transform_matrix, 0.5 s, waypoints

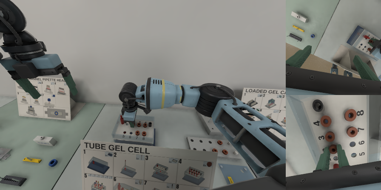R 487 -14 964, 1 -1 -100, -96 27 -2, 19. L 469 239 1214, 0 0 -100, 0 -100 0, 110. Base. Camera 156 -14 1405, 79 -13 -60, -17 -99 0
right matrix: -0.275 -0.961 0.012 0.487 -0.961 0.275 -0.013 -0.014 0.010 -0.015 -1.000 0.964; gripper: 0.019
left matrix: 1.000 0.001 0.004 0.469 0.001 -1.000 -0.002 0.239 0.004 0.002 -1.000 1.214; gripper: 0.110
base: 0.000 0.000 0.000

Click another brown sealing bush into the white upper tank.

right matrix: -0.274 -0.962 0.010 0.487 -0.962 0.274 -0.015 -0.015 0.011 -0.013 -1.000 0.961; gripper: 0.000
left matrix: 1.000 0.001 0.003 0.470 0.001 -1.000 -0.001 0.239 0.003 0.001 -1.000 1.213
